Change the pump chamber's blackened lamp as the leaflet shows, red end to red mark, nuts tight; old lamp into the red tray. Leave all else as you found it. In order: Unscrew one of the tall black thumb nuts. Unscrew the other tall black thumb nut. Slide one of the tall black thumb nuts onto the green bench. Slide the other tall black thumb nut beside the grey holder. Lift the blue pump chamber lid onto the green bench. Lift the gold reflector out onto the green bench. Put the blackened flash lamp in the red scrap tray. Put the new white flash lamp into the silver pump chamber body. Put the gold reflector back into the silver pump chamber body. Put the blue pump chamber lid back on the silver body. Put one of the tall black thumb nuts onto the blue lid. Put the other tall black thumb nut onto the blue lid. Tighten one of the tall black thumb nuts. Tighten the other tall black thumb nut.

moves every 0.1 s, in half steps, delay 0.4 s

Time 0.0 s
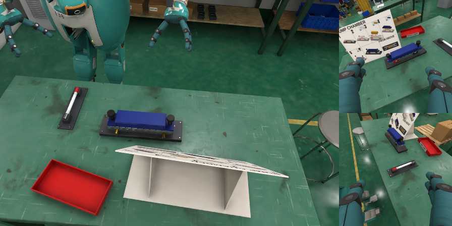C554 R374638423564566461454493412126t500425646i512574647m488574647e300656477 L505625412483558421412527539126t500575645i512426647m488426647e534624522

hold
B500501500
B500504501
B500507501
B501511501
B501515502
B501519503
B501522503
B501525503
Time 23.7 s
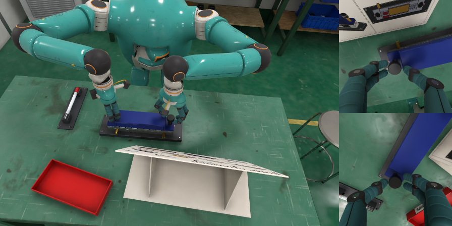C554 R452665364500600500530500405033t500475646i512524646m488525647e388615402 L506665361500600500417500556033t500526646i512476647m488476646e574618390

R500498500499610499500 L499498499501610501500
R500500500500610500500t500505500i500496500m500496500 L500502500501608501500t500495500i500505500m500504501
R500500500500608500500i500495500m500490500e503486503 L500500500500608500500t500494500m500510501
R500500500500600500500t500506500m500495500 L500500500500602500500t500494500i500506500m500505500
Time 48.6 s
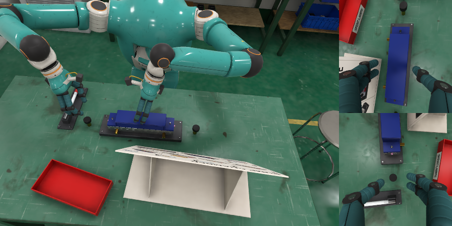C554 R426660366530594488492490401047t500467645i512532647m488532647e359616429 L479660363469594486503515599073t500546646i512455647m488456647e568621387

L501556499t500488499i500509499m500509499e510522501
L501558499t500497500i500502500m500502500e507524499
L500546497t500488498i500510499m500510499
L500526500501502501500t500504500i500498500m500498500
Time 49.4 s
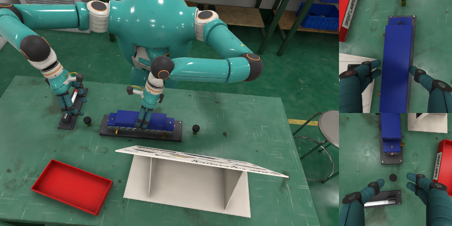C554 R426660366530595488493490401047t500467645i512532647m488532647e359617429 L479672363469594487503515599055t500536645i512463646m488463646e570626387

Lt500495500i500505500m500505500
Lt500495500i500505500m500505500
Lt500495500i500501500m500505500
Li500503500m500503500
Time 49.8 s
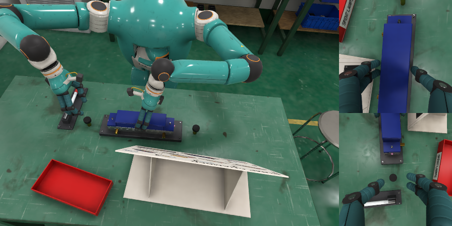C554 R426660366530594488493490401047t500467645i512532647m488532647e359617429 L479672363468594487504515599059t500539645i512462646m488462646e570626387

Lt500485497i500511498m500511498
Lt500476493i500520496m500519496
L500498500t500473491i500522495m500521495
L500484500t500472491i500523495m500523495
L501466499
L503444500499498501500
L514434503500496500500
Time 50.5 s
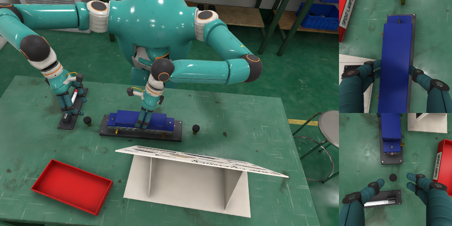C554 R426660366530595488493490401047t500467645i512532647m488532647e359617429 L479672363469594487504515599051t500534645i512466646m488466646e570626387

L548452506501486499500
L583478507501474496500
L600496510503470497500
L602498511501468499500e579490548
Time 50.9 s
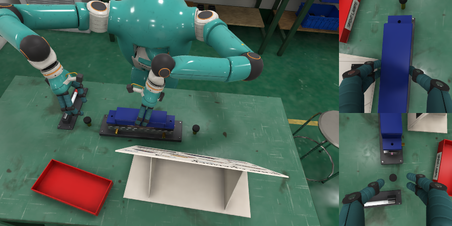C554 R426660366530595488493490401047t500467645i512532647m488532647e359617429 L480664363468594487503515599050t500534645i512466646m488467647e570621388

L600500510500468497500e576488554
L600500510503470497500e572490558
L600500510501470499500e571490565
L602500511501468499500
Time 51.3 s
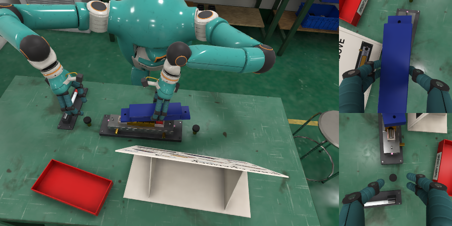C554 R426660366530594488493490401047t500467645i512532647m488532647e359617429 L498660364473595482484514598050t500534645i512466646m488467647e587619396

L602500511501468499500
L599500511499468499500
L599500511499470499500
R506500500 L600500510497470500500
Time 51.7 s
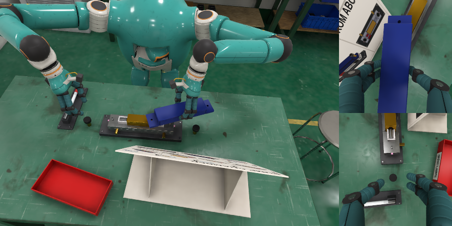C554 R426660366531594488493490401047t500467645i512532647m488532647e359616429 L521660366479595477461514591050t500534645i512466646m488467647e603617411

R533500499 L600500510497468500500
R565500497 L599504511499470501500
R589502496 L591520508499472501500
R603502496e555492436 L578542507497476500500
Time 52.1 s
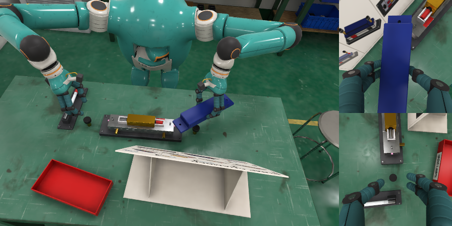C554 R426660366531594488492490401047t500467645i512532647m488532647e360616429 L544661368485595472441514579050t500534645i512466646m488467647e615615429

R607502494 L547568504497486500500
R607500494 L517584503499494501500
R606502493 L501576501
R602502494 L499554501
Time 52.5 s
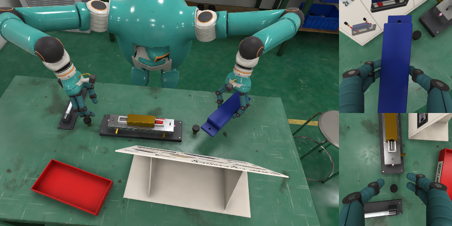C554 R442660365530595488493490401047t500467645i512532647m488532647e368616417 L565665370491594468424515563050t500534645i512466646m488467647e620613447

R592500496e571490457 L499534501
R576500497 L499520501
R544500499
R514500500
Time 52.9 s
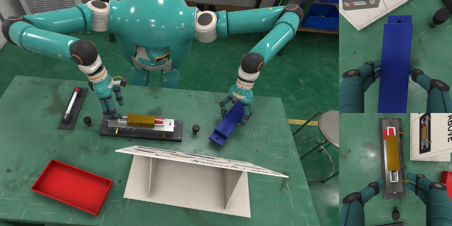C554 R466661364530595488493490401047t500467645i512532647m488532647e384616404 L569681370492594467421515560050t500534645i512466646m488467647e620614447

hold
R500500500
L500498500
hold
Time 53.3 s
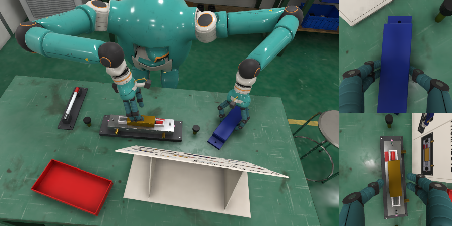C554 R479661363530595488493490401047t500467645i512532647m488532647e393614399 L569685371492594466421515560050t500534645i512466647m488466647e620614447

hold
hold
R499528499t500502500i500498500m500498500 Lt500476493i500520495m500519495
R499556499t500504499i500497499m500497499 L500500500t500490498i500508499m500508499
R500560500t500501500i500499500m500499500 Lt500501500i500499500m500499500
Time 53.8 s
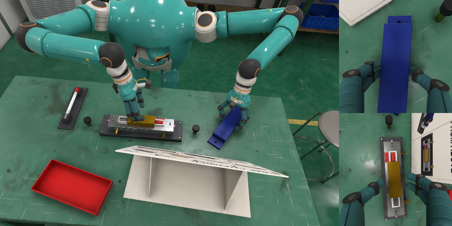C554 R479661363530595488493490401047t500467645i512532647m488532647e393614399 L569685371492594467421515560050t500534645i512466647m488466647e620614447

R500546500m500499500 Lt500502500i500498500m500498500
R500526500 Lt500503500i500497500m500497500
R500508500 Lt500503500i500497500m500497500
Lt500510500i500491500m500491500
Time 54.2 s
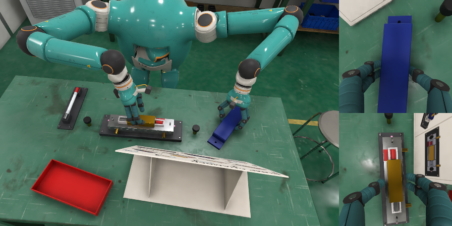C554 R479670363530595488493490401043t500470645i512530646m488530646e392619398 L569685371492594466421515560052t500535645i512465647m488466647e620614447

Rt500504500i500496500m500496500 Li500492500
Rt500505500i500495500m500495500 Lt500506500
Rt500505500i500495500m500495500 Li500498500
Rt500505500i500495500m500495500
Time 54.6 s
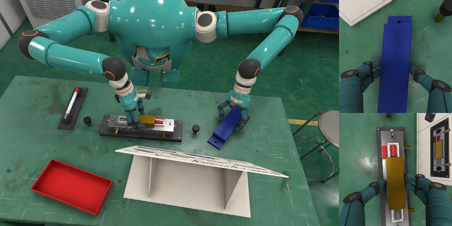C554 R479673363530595488493490401044t500469645i512531647m488530647e392621398 L569685371492594466421515560062t500540645i512460647m488461647e620614447

Rt500505500i500495500m500495500
Rt500502500i500495500m500495500
Rt500503499i500498499m500497499
Rt500509497i500494498m500493498
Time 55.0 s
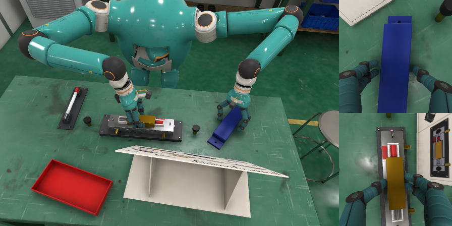C554 R479673363530595488493490401033t500474645i512525647m488524647e392621398 L569685371492594466421515560073t500546645i512455647m488455647e620614447

Rt500515495i500490497m500489497
Rt500515494i500489496m500489496
R500496500t500516495i500488497m500488496 L500496500
R500484500t500515495 L500476500
R499468501 L500454500
R483454511 L501444501
R465450524e466470526 L500444500
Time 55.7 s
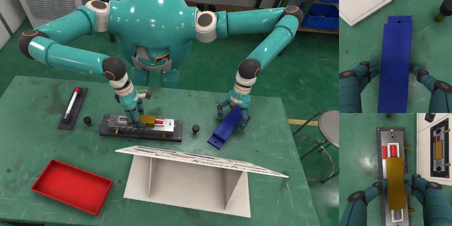C554 R479673363530595488493490401029t500477645i512523646m488522647e392621398 L569685371492594466421515560073t500546645i512455647m488455647e620614447

R441468543e443476540 L499464501
R424492554e425490552
R417502558500500500500
R415504560
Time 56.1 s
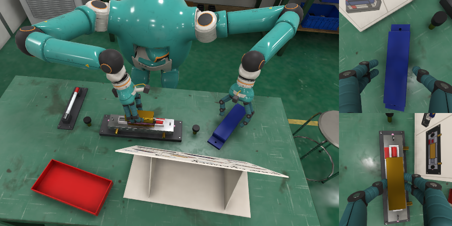C554 R475664365530594488493490401029t500477645i512523647m488522647e388616401 L569673370492594466421515560073t500546645i512455647m488455647e620612449

R415504560
R417506561
R419514558
R428530552
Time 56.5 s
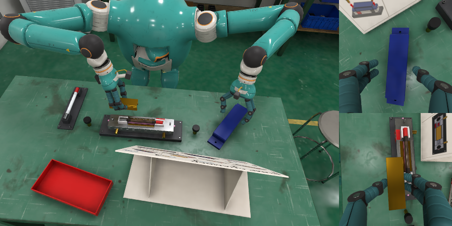C554 R457663378531594487492489401029t500477645i512523647m488522647e371615415 L569672371492594466421515560073t500546645i512455647m488455647e620612449

R453560533
R480582514
R493576504
R497556500
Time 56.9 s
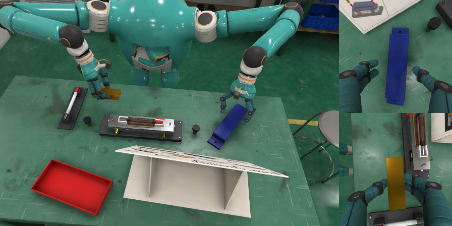C554 R440667391531594487492489401029t500477645i512523647m488522647e356616435 L569672371492594466421515560073t500546645i512455647m488455647e620612449

R500536500e500508494
R501522501e500502497
Re501498499
R500502500
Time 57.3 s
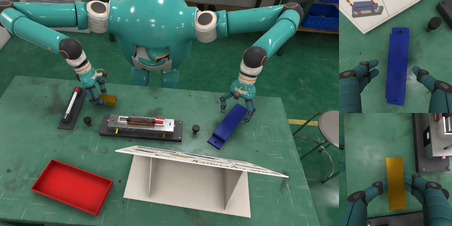C554 R437683393530594488493489401029t500477645i512523647m488522647e354620437 L569672371492594466421515560073t500546645i512455647m488455647e620612449

hold
hold
R500500500
hold
